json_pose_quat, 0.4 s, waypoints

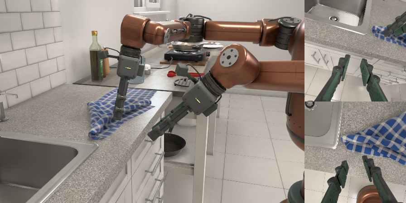R 756 -320 237, 22 -6 -97, -38 -92 -3, 41. L 725 -116 243, 50 -50 -71, -71 -71 0, 31. Camera 1080 489 555, -46 -83 -31, -87 49 0
{"right": {"position": [0.756, -0.320, 0.237], "rotation": [0.010, 0.974, -0.194, 0.115], "gripper": 0.041}, "left": {"position": [0.725, -0.116, 0.243], "rotation": [0.148, 0.853, -0.354, 0.353], "gripper": 0.031}}

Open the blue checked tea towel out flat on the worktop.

{"right": {"position": [0.691, -0.386, 0.242], "rotation": [0.006, 0.902, -0.424, 0.079]}, "left": {"position": [0.726, -0.116, 0.243], "rotation": [0.147, 0.854, -0.354, 0.353]}}
